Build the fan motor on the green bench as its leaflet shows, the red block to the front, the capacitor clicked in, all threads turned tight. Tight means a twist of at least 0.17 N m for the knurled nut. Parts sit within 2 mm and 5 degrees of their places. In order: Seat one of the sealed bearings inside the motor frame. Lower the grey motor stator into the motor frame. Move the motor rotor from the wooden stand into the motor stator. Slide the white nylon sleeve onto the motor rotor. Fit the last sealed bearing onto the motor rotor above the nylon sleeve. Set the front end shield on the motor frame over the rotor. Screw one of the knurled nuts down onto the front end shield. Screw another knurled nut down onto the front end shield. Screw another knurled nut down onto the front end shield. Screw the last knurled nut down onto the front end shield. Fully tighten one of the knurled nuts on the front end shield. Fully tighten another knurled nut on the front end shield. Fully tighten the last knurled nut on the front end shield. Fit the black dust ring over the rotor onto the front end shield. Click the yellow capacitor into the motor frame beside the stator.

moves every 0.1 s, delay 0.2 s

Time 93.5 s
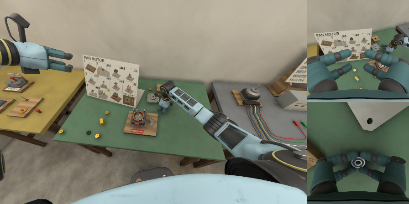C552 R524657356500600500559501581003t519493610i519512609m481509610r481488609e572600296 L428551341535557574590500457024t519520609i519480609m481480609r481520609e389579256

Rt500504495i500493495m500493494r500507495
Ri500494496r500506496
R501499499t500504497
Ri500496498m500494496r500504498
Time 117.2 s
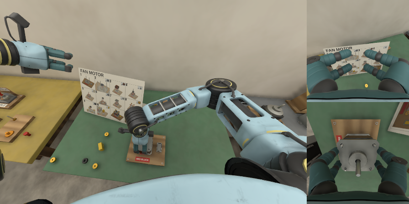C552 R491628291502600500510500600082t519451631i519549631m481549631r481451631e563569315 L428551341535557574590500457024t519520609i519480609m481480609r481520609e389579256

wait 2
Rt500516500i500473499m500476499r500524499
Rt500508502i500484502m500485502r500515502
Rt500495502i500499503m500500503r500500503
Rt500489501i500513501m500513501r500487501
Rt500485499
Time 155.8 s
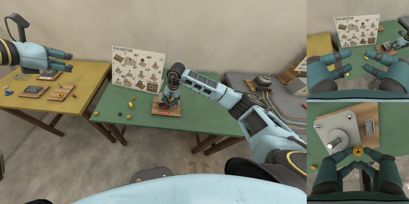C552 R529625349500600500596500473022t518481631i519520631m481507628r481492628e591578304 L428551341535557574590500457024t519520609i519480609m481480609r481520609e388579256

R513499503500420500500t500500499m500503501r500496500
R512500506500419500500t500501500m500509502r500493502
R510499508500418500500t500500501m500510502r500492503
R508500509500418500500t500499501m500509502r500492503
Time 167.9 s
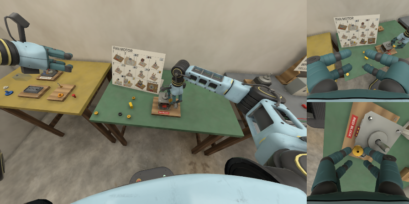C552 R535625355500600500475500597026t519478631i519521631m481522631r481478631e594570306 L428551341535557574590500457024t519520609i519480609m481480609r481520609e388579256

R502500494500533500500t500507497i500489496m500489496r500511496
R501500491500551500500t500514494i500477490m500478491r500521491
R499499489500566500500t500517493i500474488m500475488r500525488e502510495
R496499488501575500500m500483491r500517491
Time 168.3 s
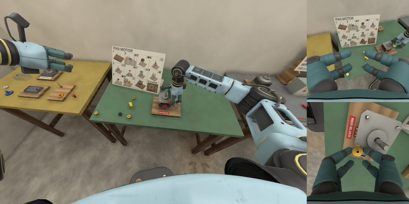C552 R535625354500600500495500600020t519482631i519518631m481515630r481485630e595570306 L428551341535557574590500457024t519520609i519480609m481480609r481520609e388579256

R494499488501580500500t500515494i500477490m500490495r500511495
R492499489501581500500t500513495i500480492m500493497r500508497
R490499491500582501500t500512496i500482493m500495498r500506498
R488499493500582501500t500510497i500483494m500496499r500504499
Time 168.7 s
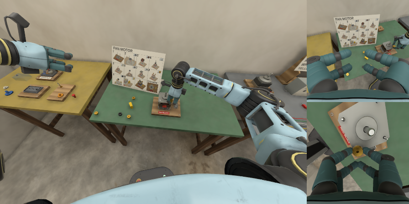C552 R534625350500600500567500574019t518482630i519517630m481506626r481494626e595574304 L428551341535557574590500457024t519520609i519480609m481480609r481520609e388579256

R487499496500581500500t500509498i500485495m500498500r500503499
R488499499500574500500t500508498i500487495m500499500r500501499
R491499500500560500500t500505499i500490497m500499500r500500499
R496499499500525500500t500502499i500497499m500499500r500501500
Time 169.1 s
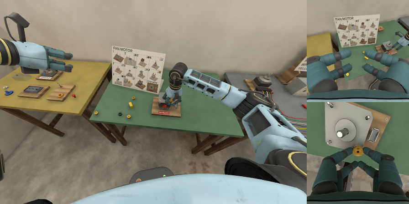C552 R531625349500600500600500507019t518483630i519518631m481507627r481494627e593576304 L428551341535557574590500457024t519520609i519480609m481480609r481520609e388579256

R502499497500488500500t500499500i500501500m500501500r500499500
R507499497500455500500t500497500i500503500m500503500r500498501
R511499498500435500500t500496500i500503500m500504500r500497500
R513500501500425500500r500497500
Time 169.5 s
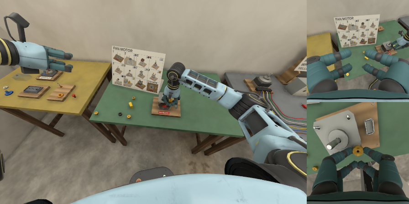C552 R529625349500600500596500473022t518481631i519520631m481508628r481492628e592577305 L428551341535557574590500457024t519520609i519480609m481480609r481520609e389579256

R513500503500420500500t501500500m500506501r500493501
R512500506500419500500t501500500m500508502r500491502
R510499508500418500500m500509503r500491503
R508499509500418500500m500508502r500492502
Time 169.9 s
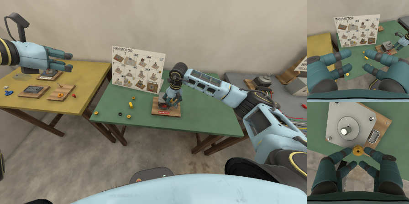C552 R532625349500600500592500539028t518478631i519522631m481511628r481489628e594574304 L428551341535557574590500457024t519520609i519480609m481480609r481520609e388579256

R505499511500419500500t500504501i500495500m500501502r500499502
R503499511499424500500t500508498i500487496m500489497r500511497
R501499509499437500500t500504500i500496500m500498501r500502501
R501499504500472500500t500508497i500488495m500490496r500511496
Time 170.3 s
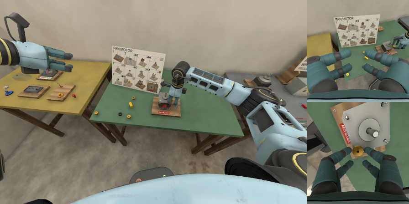C552 R535625352500600500529500596026t519479631i519522631m481520630r481480631e595571305 L428551341535557574590500457024t519520609i519480609m481480609r481520609e388579256

R501499497500510500500t500513495i500480492m500485493r500515493
R501500492501544500500m500485493r500515493
R500500488501565500500i500482493m500491496r500509496
R497499487501575500500t500510497i500485495m500497499r500503499e501511495
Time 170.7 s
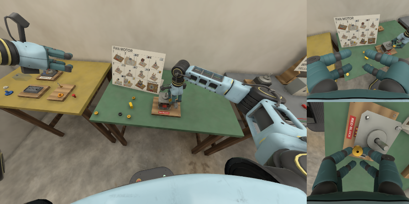C552 R535625354500600500491500600019t519482631i519517630m481507627r481494627e595570306 L428551341535557574590500457024t519520609i519480609m481480609r481520609e389579256

R495499488500580501500t500509497i500487495m500499500r500501500
R492500489500582501500t500508498i500487496m500500501r500500501
R491500491500582500500t500506499i500489497m500501501r500499501
R489500493500583500500t500505499i500491497m500503501r500497501
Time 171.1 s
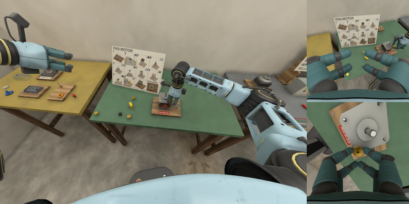C552 R534625350500600500564500577019t518483630i519518631m481507627r481493627e595574304 L428551341535557574590500457024t519520609i519480609m481480609r481520609e389579256

R488499495500582500500t500503499i500493497m500504501r500496501
R488500498500576500500i500494498m500505502r500495502
R490500500500563500500t501502499i500496499m500503501r500497501
R496500500500528500500t500501500i500498500m500499500r500501500
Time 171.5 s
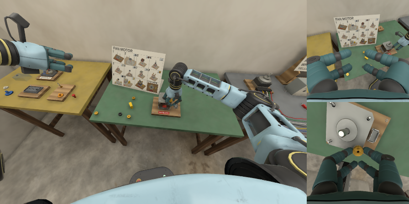C552 R531625349500600500599500510020t518482631i519519631m481509628r481491628e593576304 L428551341535557574590500457024t519520609i519480609m481480609r481520609e388579256

R502499498500490500500t500499500i500501500m500498499r500502499
R508499497500456500500t500497500i500503500m500500499r500500499
R511499498500435500500t500496500i500504500m500503500r500497500
R513500501500425500500t500496500
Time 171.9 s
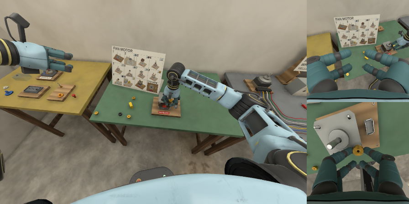C552 R529625349500600500596500473023t518481631i519520631m481510629r481490629e592577305 L428551341535557574590500457024t519520609i519480609m481480609r481520609e389579256

R513500503500421500500t500498500i500501500m500507501r500493501
R512500506500419500500i500499500m500507502r500492502
R510499508500418500500m500507502r500492502
R508499510499418500500m500505501
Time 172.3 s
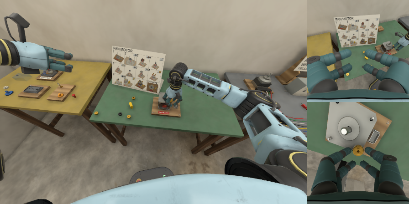C552 R532625349500600500592500539030t518477631i519523631m481514629r481487629e594574304 L428551341535557574590500457024t519520609i519480609m481480609r481520609e388579256

R505499511499419500500m500504501
R503499510500428500500r500498500
R501499508500441500500
R500499505500461500500r500499500
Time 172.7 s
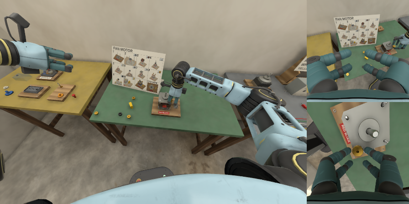C552 R535625352500600500529500596029t518478631i519522631m481520630r481479631e595571305 L428551341535557574590500457024t519520609i519480609m481480609r481520609e388579256

R500499502500478500500
hold
hold
hold
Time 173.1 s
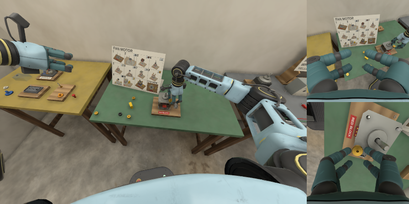C552 R535625355500600500477500597028t518478631i519522631m481522631r481478631e594570306 L428551341535557574590500457024t519520609i519480609m481480609r481520609e388579256

Ri500500499
hold
Ri500501499m500501500r500499500
R499500498500501500500
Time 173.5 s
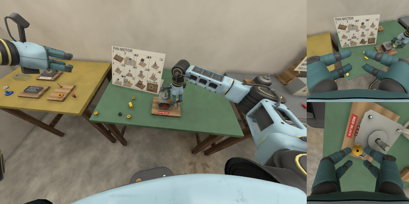C552 R535625355500600500474500597028t518478631i519522631m481522631r481478631e594570306 L428551341535557574590500457024t519520609i519480609m481480609r481520609e388579256

Rt500505500i500497500m500495500r500504500
Ri500497501m500495500
R500500499500501500500
Rt501500500i500496500m500495500r500504500
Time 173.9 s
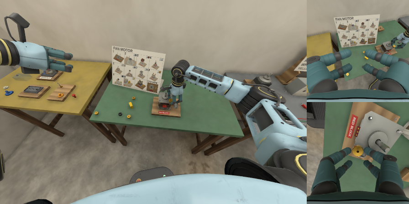C552 R535625355500600500475500597027t518478631i519521630m481522631r481478631e594570306 L428551341535557574590500457024t519520609i519480609m481480609r481520609e388579256

Ri500501500m500496500r500504500
Rr500504500
Rt500507498i500490497m500492497r500508497
Rt500520492i500471487m500475487r500525488
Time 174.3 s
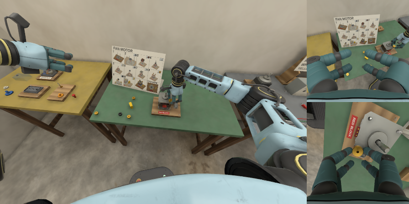C552 R535625355500600500476500597023t519480631i519520631m481515631r481484631e594570306 L428551341535557574590500457024t519520609i519480609m481480609r481520609e388579256

Rt500530484i500458473m500462473r500537474
Rt500531482i500456468m500466472r500534473
R501499499500501500500t500531482i500456468m500469475r500531475
R501498498500506500500m500469475
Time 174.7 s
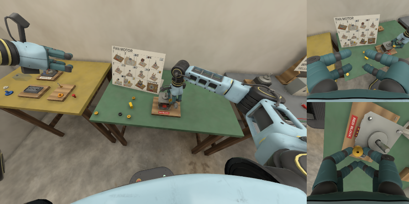C552 R535625354500600500476500597018t519483630i519517631m481504627r481495627e594570306 L428551341535557574590500457024t519520609i519480609m481480609r481520609e388579256

R501498497500511500500
R501499496500517500500
R501499496500521501500
R501499495500523501500
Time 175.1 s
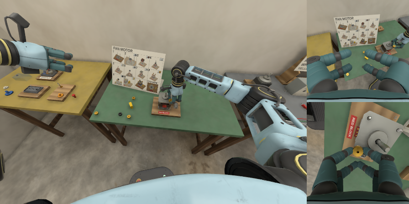C552 R535625354500600500480500598017t519484630i519517631m481504626r481495627e594570306 L428551341535557574590500457024t519520609i519480609m481480609r481520609e388579256

R500498495500524500500
R500498495500524500500
R500499495500524500500
R500499495500524500500
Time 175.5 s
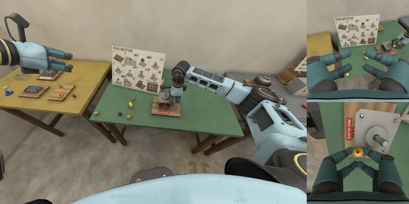C552 R535625353500600500503500600017t519484630i519517631m481504626r481495627e595571305 L428551341535557574590500457024t519520609i519480609m481480609r481520609e388579256

R500499495500524500500
R499498495500524500500
R499498495500524500500
R499499495500524501500e499506498
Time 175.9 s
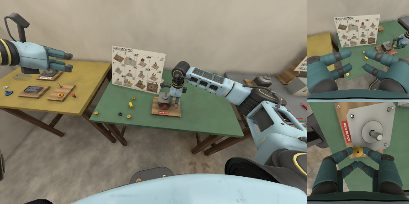C552 R535625352500600500532500595017t519484630i519517631m481504626r481495627e595571305 L428551341535557574590500457024t519520609i519480609m481480609r481520609e389579256

R499499495500524501500
R498498495500524500500
R498499495500524500500t499530483i500455467
R498498495500524500500
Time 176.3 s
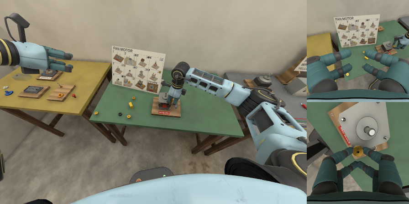C552 R534626351500600500555500583017t519484630i519517631m481504626r481495627e595573304 L428551341535557574590500457024t519520609i519480609m481480609r481520609e388579256

R498498495500524500500
R498498495500524500500
R497498495500524500500
R497499495500524501500
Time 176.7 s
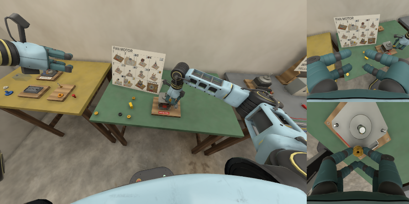C552 R533626350500600500573500568017t518484630i519517631m481504626r481495627e595574304 L428551340535557574590500457024t519520609i519480609m481480609r481520609e388579256

R497499495501524501500
R497498496501524500500
R497498496500524500500
R496498496500524500500
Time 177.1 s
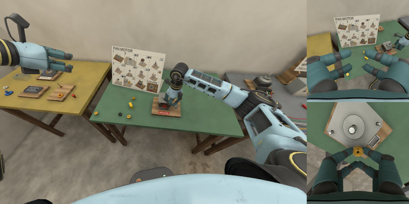C552 R532626349500600500588500547017t518484630i519517631m481504626r481495627e594575304 L428551340535557574590500457024t519520609i519480609m481480609r481520609e388579255

R496498496500524501500
R496498496500524501500
R496498497500524500500
R496498497500524500500
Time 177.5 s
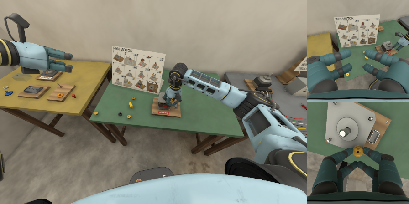C552 R531626349500600500597500523017t518484630i519517631m481504626r481495627e593576304 L428551340535557574590500457024t519520609i519480609m481480609r481520609e388579255

R496498497500524500500
R496498497500525500500
R496498497500524500500
R496498498501523500500
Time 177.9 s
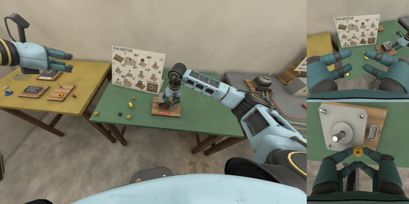C552 R530626349500600500600500494017t518484630i519517631m481504626r481495627e592577304 L428551340535557574590500457024t519520609i519480609m481480609r481520609e388579255

R496498498501520500500
R497498497501514500500
Rt501530484i499455466
hold
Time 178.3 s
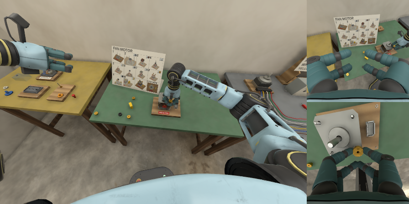C552 R529626349501600500596499473017t518484630i519517631m481504626r481495627e591577304 L428551340535557574590500457024t519520609i519480609m481480609r481520609e388579255

R499498497500501501500
hold
Ri499455466
R500499498500500500500i499455466
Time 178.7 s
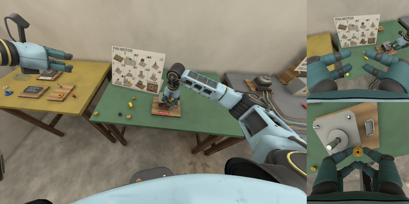C552 R529626349500600500594500466017t518484630i519517631m481504626r481495627e591578304 L428551340535557574590500457024t519520609i519480609m481480609r481520609e388579255

Ri499455466
Ri499455466
Ri499455466
Rt501526487i499460473m500473480r500527480
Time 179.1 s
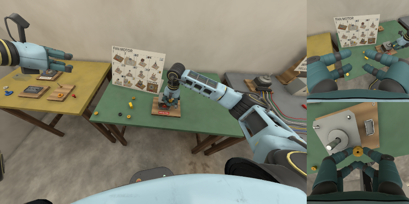C552 R529626349500600500594500466018t518483630i519517631m481504627r481495627e591578304 L428551340535557574590500457024t519520609i519480609m481480609r481520609e388579256

Rt500512496i499481492m500487493r500513493
Rt500499500i500501500m500501500r500499500
Rt500497500i500503500m500504500r500496500
Rt500496500i500505500m500506500r500494500
hold
Rt500498500m500503500r500497500
Ri500501500m500509502r500492502
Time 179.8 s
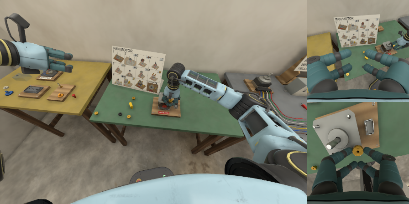C552 R529626349500600500594500466024t518480630i519520631m481508627r481491627e591578305 L428551341535557574590500457024t519520609i519480609m481480609r481520609e388579256

Rm500510503r500491503
Rm500510503r500490503
hold
Rt500499500
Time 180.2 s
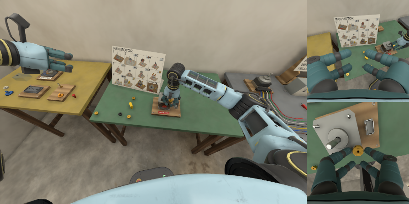C552 R529626349500600500594500466028t518478630i519523631m481515628r481484628e591578305 L428551341535557574590500457024t519520609i519480609m481480609r481520609e388579256

Rt500499501m500502501r500498501
Rm500502501
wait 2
R500496499
R500492498
R498482498501498502500
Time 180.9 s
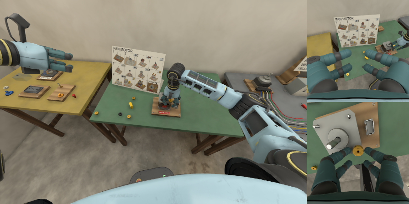C552 R529626349500600500594500466029t518477631i519523631m481522631r481477631e591578305 L428551341535557574590500457024t519520609i519480609m481480609r481520609e388579256

R496473497502496504500t500498500i500502500m500502500r500498500
R491463496504490508500
R486458494507484513500
R477457491510478517500
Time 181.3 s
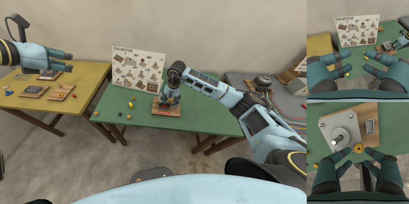C552 R528620349498600501595502468031t518476631i519523631m481523631r481477631e592576305 L428551341535557574590500457024t519520609i519480609m481480609r481520609e389579256

R469459489513473520500
R461466487517471522500
R454474486519470522500
R450486485521471522500
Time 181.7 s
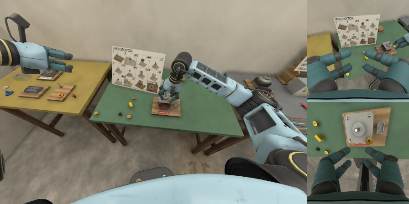C552 R521609347482598508598519488033t518475631i519525631m481524631r481475631e595574304 L428551341535557574590500457024t519520609i519480609m481480609r481520609e388579256

R447496484523471521500
R446508483525472520500
R446517483527472518500
R447529483527472513500
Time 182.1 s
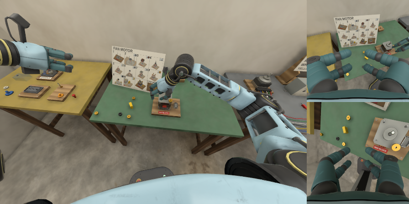C552 R506602343457588518589539525033t518475631i519525631m481524631r481475631e596576302 L428551341535557574590500457024t519520609i519480609m481480609r481520609e388579256

R449539484528472508500
R451550485528471502500
R455558486528471497500
R462562488527472494500
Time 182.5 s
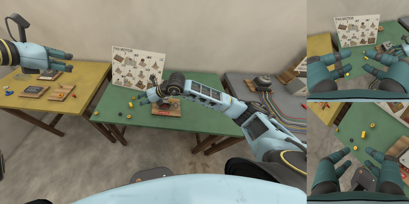C552 R489609339437574525570539560033t518475631i519525631m481524631r481475631e594584300 L428551341535557574590500457024t519520609i519480609m481480609r481520609e388579256

R470562489525474492500
R479553492521479493500
R487540494515485494500
R493526496510491496500
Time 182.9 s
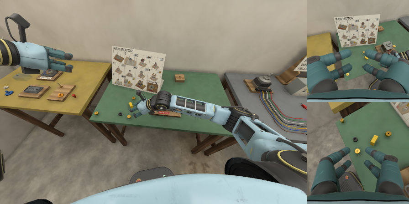C552 R475629335433569526546512588033t518475631i519525631m481524631r481475631e585592299 L428551341535557574590500457024t519520609i519480609m481480609r481520609e389579256

hold
R500506499502498499500
hold
R501500499
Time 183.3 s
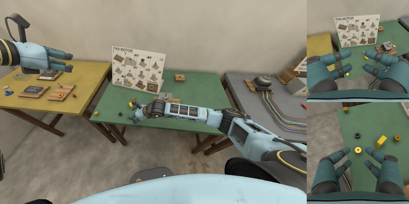C552 R472637334433569526537501593033t518475631i519525631m481524631r481475631e583593299 L428551341535557574590500457024t519520609i519480609m481480609r481520609e389579256

hold
hold
R500501500499500496500
R498502500497500491500
R495505502493500482500
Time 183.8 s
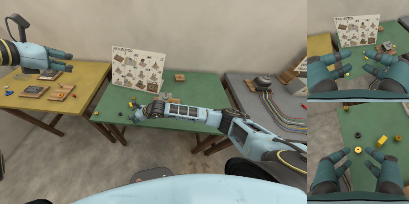C552 R472638334433570526536500593033t518475631i519525631m481524631r481475631e582593299 L428551341535557574590500457024t519520609i519480609m481480609r481520609e389579256

R492508503489500474500
R490510504487500467500
R488511504485500463500
R488512504485500462500
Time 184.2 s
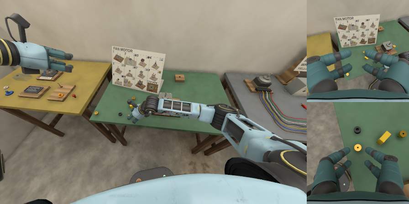C552 R471640335448583520536500593033t518475631i519525631m481524631r481475631e575591303 L428551341535557574590500457024t519520609i519480609m481480609r481520609e388579256

R489512503486500463500
R492514501489500470500
R495515500492500478500
R498515500496501487500
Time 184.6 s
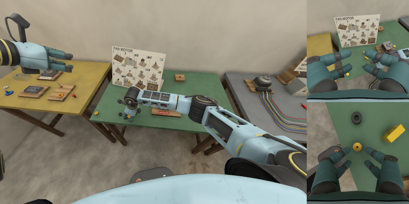C552 R468646337488599504536501593033t518475631i519525631m481524631r481475631e546582308 L428551341535557574590500457024t519520609i519480609m481480609r481520609e389579256

R500512500
R501508500
R502504499500500499500
hold
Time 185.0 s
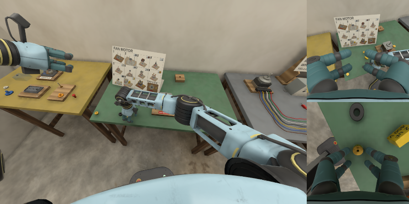C552 R467650337500600500537500593033t518475631i519525631m481524631r481475631e536581305 L428551341535557574590500457024t519520609i519480609m481480609r481520609e389579256

R501500499
hold
hold
hold
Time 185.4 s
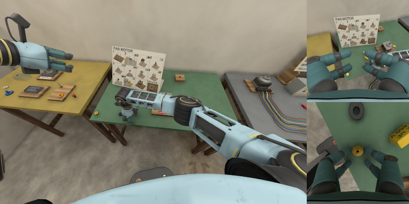C552 R467651337500600500537500593033t518475631i519525631m481524631r481475631e536581305 L428551341535557574590500457024t519520609i519480609m481480609r481520609e389579256

Rt500506500i500495500m500495500r500505500
hold
Rt500506500m500495500
Ri500496500m500496500r500505500
Rt500508498i500489497m500489497r500511497
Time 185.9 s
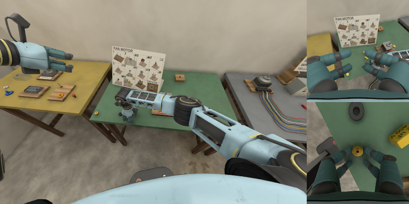C552 R467651337500600500537500593025t518480631i519521631m481521631r481479631e535581305 L428551341535557574590500457024t519520609i519480609m481480609r481520609e389579256

Rt500515494i500478491m500478491r500521491
Rt500519491i500473487m500475487r500525487
Rt500514494i500479491m500487494r500513494
Rt500511496i500483494m500497499r500503499
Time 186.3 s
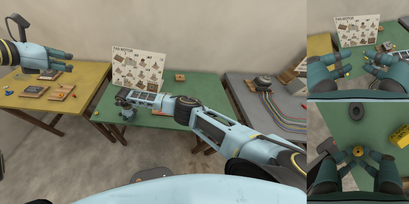C552 R467651337500600500537500593019t518484630i519518631m481506626r481494626e535581305 L428551341535557574590500457024t519520609i519480609m481480609r481520609e389579256

Rt500508498i500486495m500500501r500500501
Rt500507499i500488497m500502502r500498502
Rt500505499i500490497m500503502r500497502
Rt500505499i500493498m500505502r500495502
